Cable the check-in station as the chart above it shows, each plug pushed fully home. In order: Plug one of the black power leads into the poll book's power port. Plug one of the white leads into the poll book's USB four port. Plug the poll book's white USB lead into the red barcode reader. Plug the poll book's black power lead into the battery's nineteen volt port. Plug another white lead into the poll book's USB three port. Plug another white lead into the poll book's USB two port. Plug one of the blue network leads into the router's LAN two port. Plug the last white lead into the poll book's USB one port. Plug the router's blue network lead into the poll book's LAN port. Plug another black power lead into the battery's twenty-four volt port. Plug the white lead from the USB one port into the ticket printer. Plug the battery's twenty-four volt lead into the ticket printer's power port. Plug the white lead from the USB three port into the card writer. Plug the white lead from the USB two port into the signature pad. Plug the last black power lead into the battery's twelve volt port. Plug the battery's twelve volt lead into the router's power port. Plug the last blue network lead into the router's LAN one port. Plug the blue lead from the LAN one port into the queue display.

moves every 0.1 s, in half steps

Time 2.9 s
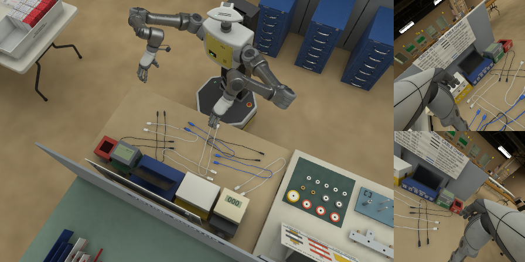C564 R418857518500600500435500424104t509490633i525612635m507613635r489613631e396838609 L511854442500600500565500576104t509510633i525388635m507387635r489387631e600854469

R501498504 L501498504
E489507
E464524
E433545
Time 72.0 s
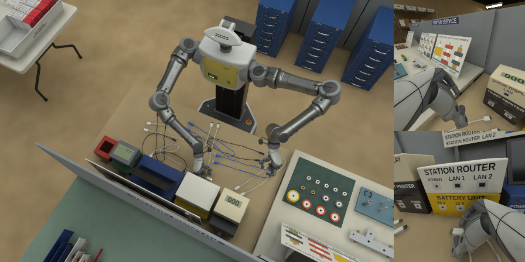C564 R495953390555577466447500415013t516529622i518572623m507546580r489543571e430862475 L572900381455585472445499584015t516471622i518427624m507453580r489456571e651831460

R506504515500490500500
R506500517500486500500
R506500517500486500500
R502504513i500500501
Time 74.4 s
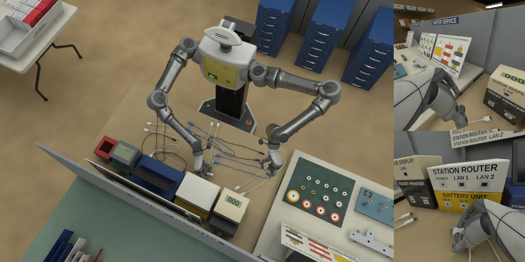C564 R497949394557576470454500411002t517536622i521563624m507547573r489544564e428860476 L572900380455585472445499584015t516471622i518427624m507453580r489456571e651830460

R485418528500520500500t501512496i501488494m500500497r500501497e482440509
R458424544500526500500t501513495i496488493m500500497r500501497e464448521
R426432558500532500500t502516494i494487493m500501497r500501498
R400460567502534499500t502519492i501483491r500501499
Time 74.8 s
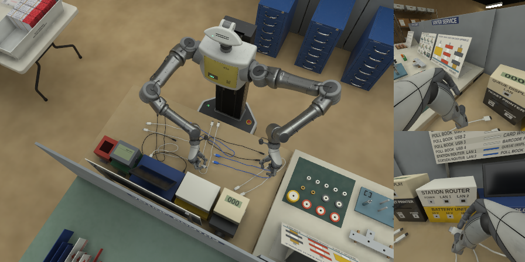C564 R486934403550576459437499422002t517536623i521562623m507547569r489545561e419848481 L572900381455585472446499584015t516471622i518427624m507453580r489456571e651831460

R386482567502534499500t503522490i504481489m500501498r500502499
R382498568500534500500t503523489i500479487m500501499e434494552
R382500568501536502500t503524489i499479486
R384500567501536502500t503524489i504477485
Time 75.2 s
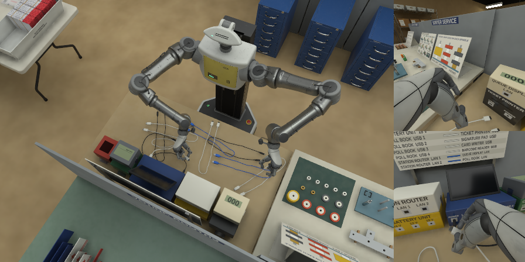C564 R460933417538576448419500441003t517537623i519563624m507548568r489547560e404846493 L572900381455585472446499584015t516471622i518427624m507453580r489456571e651830460

R382502567500536500500t503524488
R382502567500536500500t503524488e448496561
R380500568502536499500t502524488e453488562
R382500567503536501500t502524489
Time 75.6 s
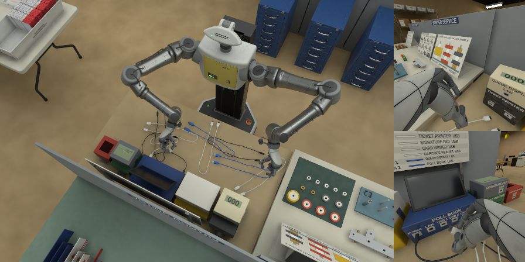C564 R435933430524576440407500463003t517537622i520563624m507548568r489547560e392845507 L572900381455585472446499584015t516471622i518427624m507453580r489456571e651830460

R381502566501536502500t502524489
R383502565500536500500t502524489
R383500565500536500500t502524489e466494569
R382500567501536502500t502523490e471490567
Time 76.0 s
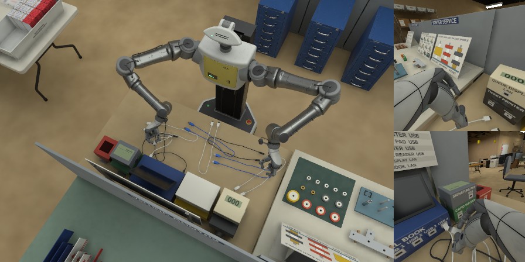C564 R409933443508576436401500488003t517537622i520563624m507548568r489547560e383844522 L572900381455585472446499584015t516471622i518427624m507453580r489456571e651830460

R384500567501536502500t502523490e475492565
R383500565500536500500t501524489i504476484e477494566
R382500563500536500500t501523490i504477485e480494566
R384500564500536500500t501518492i503482488e485496559
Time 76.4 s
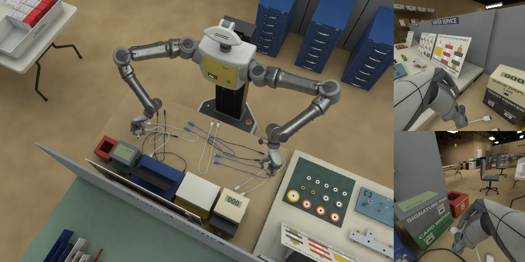C564 R383933457491576436401501515003t517537622i519563624m507548568r489547560e378842538 L572900381455585472445499584015t516471622i518427624m507453580r489456571e651830460

R386500563501536502500t500514494i503485491m500501499
R382508551501534502500t499511496i502488493
R384522537502534499500t499511496
R399538509500532500500t499512496m500500501
